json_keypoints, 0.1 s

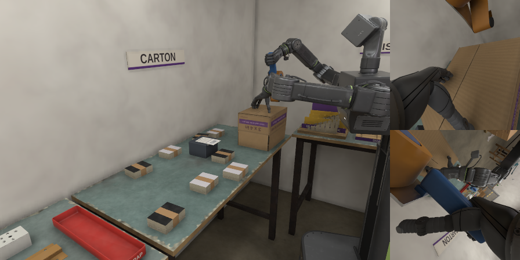R 497 -305 456, 98 -1 -18, -7 88 -46, 32, tips 78 -17 73, 16 28 66, 5 28 66, -7 23 64, -17 23 64. L 477 -202 199, 2 -2 -100, -64 77 -3, 81, tips 12 19 99, 18 -98 100, 3 -98 100, -11 -98 98, -24 -95 80. Base. Camera 402 1220 531, 31 -90 -30, -95 -31 -4
{"right": {"points": [378.9, -304.2, 477.7, 498.9, -328.5, 468.3, 495.0, -282.4, 444.1], "thumb": [77.9, -16.9, 73.5], "index": [16.2, 28.1, 66.4], "middle": [4.7, 27.9, 66.3], "ring": [-7.2, 22.9, 64.4], "little": [-16.9, 23.2, 64.3]}, "left": {"points": [474.9, -199.4, 318.7, 444.9, -163.2, 197.4, 509.4, -240.4, 200.1], "thumb": [11.8, 19.1, 98.6], "index": [18.1, -97.6, 99.8], "middle": [3.3, -97.9, 100.3], "ring": [-10.8, -97.9, 97.7], "little": [-23.7, -95.5, 80.2]}, "base": [0.0, 0.0, 0.000]}

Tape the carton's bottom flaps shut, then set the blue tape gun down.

{"right": {"points": [369.4, -334.5, 461.9, 489.7, -358.2, 455.6, 487.1, -309.6, 437.2], "thumb": [77.9, -16.9, 73.4], "index": [16.0, 27.8, 61.1], "middle": [4.5, 27.9, 57.6], "ring": [-7.4, 23.3, 57.2], "little": [-14.7, 23.2, 59.4]}, "left": {"points": [476.5, -197.7, 309.7, 446.0, -162.1, 188.3, 511.0, -238.8, 191.2], "thumb": [17.6, 15.7, 100.4], "index": [17.5, -97.0, 99.6], "middle": [2.3, -98.0, 101.1], "little": [-23.5, -95.9, 80.0]}, "base": [0.3, 0.1, 0.000]}
